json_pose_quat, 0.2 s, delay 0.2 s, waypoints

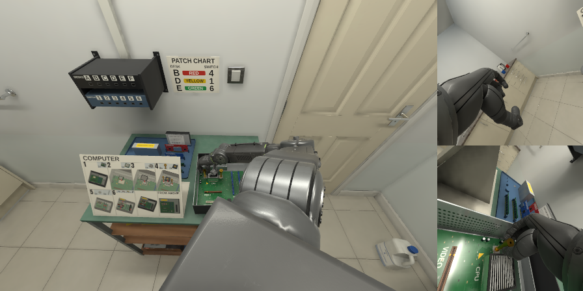R 398 -457 80, 1 3 -100, 100 4 1, 11, tips 10 26 104, 20 50 105, 5 51 105, -9 34 53, -17 33 48. L 530 299 378, 41 8 -91, -90 15 -40, 28, tips 13 -11 91, 13 -67 92, 5 -36 62, -8 -34 55, -18 -33 50. Base. Head -60 46. Camera 93 -72 773, 35 -60 -72, -87 -50 0
{"right": {"position": [0.398, -0.457, 0.080], "rotation": [0.006, -0.693, -0.720, -0.013], "gripper": 0.011, "thumb": [0.010, 0.026, 0.104], "index": [0.020, 0.050, 0.105], "middle": [0.005, 0.051, 0.105], "ring": [-0.009, 0.034, 0.053], "little": [-0.017, 0.033, 0.048]}, "left": {"position": [0.530, 0.299, 0.378], "rotation": [0.187, -0.643, 0.735, -0.108], "gripper": 0.028, "thumb": [0.013, -0.011, 0.091], "index": [0.013, -0.067, 0.092], "middle": [0.005, -0.036, 0.062], "ring": [-0.008, -0.034, 0.055], "little": [-0.018, -0.033, 0.050]}, "base": [0.000, 0.000, 0.000], "head": [-1.051, 0.799]}

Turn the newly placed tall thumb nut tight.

{"right": {"position": [0.398, -0.460, 0.082], "rotation": [-0.006, -0.924, -0.383, -0.008], "gripper": 0.000, "thumb": [0.015, 0.038, 0.101], "index": [0.019, 0.047, 0.104], "middle": [0.005, 0.046, 0.103], "ring": [-0.008, 0.034, 0.050], "little": [-0.017, 0.033, 0.045]}, "left": {"position": [0.530, 0.300, 0.378], "rotation": [0.187, -0.641, 0.736, -0.110], "gripper": 0.029, "ring": [-0.008, -0.034, 0.054]}, "base": [-0.001, 0.000, 0.000], "head": [-1.035, 0.799]}
